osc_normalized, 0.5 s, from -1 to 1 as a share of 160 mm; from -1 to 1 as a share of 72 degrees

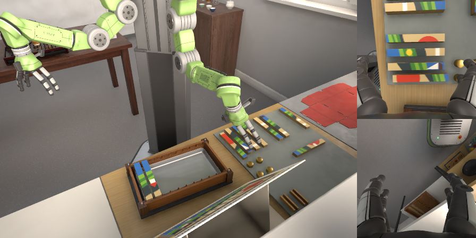R 348 -386 235, 0 0 -100, 0 100 0, 126, tips 18 -74 147, 18 74 147, -18 74 147, -18 -74 147. L 223 447 67, -24 26 -93, 76 65 -2, 126, tips 18 97 131, 18 -97 132, -18 -98 132, -18 96 132. Base. Camera 1009 426 721, -75 -24 -61, -28 96 -3

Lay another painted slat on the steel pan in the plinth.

[0.000, 0.000, 0.000, 0.000, 0.000, 0.000, -1.00, 0.000, 0.000, 0.000, 0.000, 0.000, 0.000, 0.000, 0.000, 0.000, 0.000, 0.000, 0.000, -0.036, 0.035, -0.120, 0.011, -0.008, 0.024, -1.00, 0.000, 0.000, 0.000, 0.000, 0.000, 0.000, 0.000, 0.000, 0.000, 0.000, 0.000, 0.000, 0.000, 0.000, 0.000]
